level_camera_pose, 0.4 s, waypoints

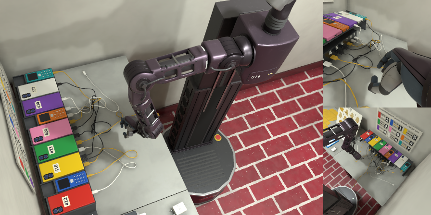R 1 1325 697, -40 90 -14, -33 0 95, 12, tips 14 22 90, 14 57 91, 5 37 62, -8 34 56, -18 33 50. Base. Camera 1450, 11 84 53, 99 -12 0
R500831424460590486467500595012t500500500i500500500m500500500r500500500l500500500 B500500500

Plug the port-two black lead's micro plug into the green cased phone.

R494839428463592486454495588002t501506499i501494498m500500499r500500499l500500499
